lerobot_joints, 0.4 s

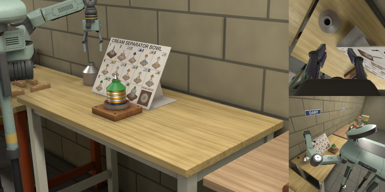R joints -69 109 71 94 68 106 103, 685 150 216, 0 -1 -100, 71 -71 0, 64. Torso joints 602. Base. Camera -437 -1724 645, 58 75 -31, 79 -62 -3
{"j1.pos": -69.1, "j2.pos": 109.3, "j3.pos": 71.4, "j4.pos": 94.2, "j5.pos": 68.1, "j6.pos": 106.0, "j7.pos": 103.4, "grip.pos": 53, "t1.pos": 601.6, "forward.pos": 0.0, "left.pos": 0.0, "turn_left.pos": 0.0}

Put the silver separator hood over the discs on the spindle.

{"j1.pos": -70.3, "j2.pos": 105.0, "j3.pos": 76.4, "j4.pos": 86.9, "j5.pos": 75.2, "j6.pos": 103.9, "j7.pos": 114.6, "grip.pos": 53, "t1.pos": 601.8, "forward.pos": 0.0, "left.pos": 0.0, "turn_left.pos": 0.0}
